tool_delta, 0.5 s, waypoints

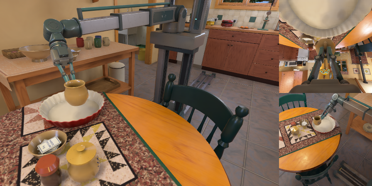R -250 256 552, 41 71 -57, 81 0 59, 7. Camera 1155, 2 47 88, 100 -4 0

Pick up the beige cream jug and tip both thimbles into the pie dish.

R501500498499505499493
